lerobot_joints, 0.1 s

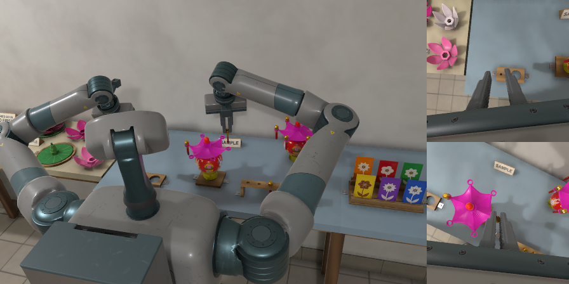R joints 98 23 -72 106 -99 98 65, 627 -30 243, 38 11 -92, 28 -96 0, 8. L joints 94 59 -69 125 -98 103 72, 567 331 220, 41 7 -91, 18 -98 0, 30. Torso joints 574. Base. Camera -435 -322 928, 79 26 -56, 26 -96 -8
{"right_j1.pos": 97.9, "right_j2.pos": 22.8, "right_j3.pos": -72.5, "right_j4.pos": 106.0, "right_j5.pos": -99.1, "right_j6.pos": 98.4, "right_j7.pos": 64.8, "right_grip.pos": 7, "left_j1.pos": 94.3, "left_j2.pos": 59.4, "left_j3.pos": -68.6, "left_j4.pos": 125.0, "left_j5.pos": -98.4, "left_j6.pos": 102.6, "left_j7.pos": 72.4, "left_grip.pos": 23, "t1.pos": 573.7, "forward.pos": 0.0, "left.pos": 0.0, "turn_left.pos": 0.0}

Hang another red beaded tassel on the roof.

{"right_j1.pos": 97.1, "right_j2.pos": 23.0, "right_j3.pos": -72.9, "right_j4.pos": 106.5, "right_j5.pos": -100.1, "right_j6.pos": 97.6, "right_j7.pos": 64.9, "right_grip.pos": 5, "left_j1.pos": 94.2, "left_j2.pos": 59.4, "left_j3.pos": -68.6, "left_j4.pos": 125.1, "left_j5.pos": -98.4, "left_j6.pos": 102.5, "left_j7.pos": 72.4, "left_grip.pos": 23, "t1.pos": 573.8, "forward.pos": 0.0, "left.pos": 0.0, "turn_left.pos": 0.0}
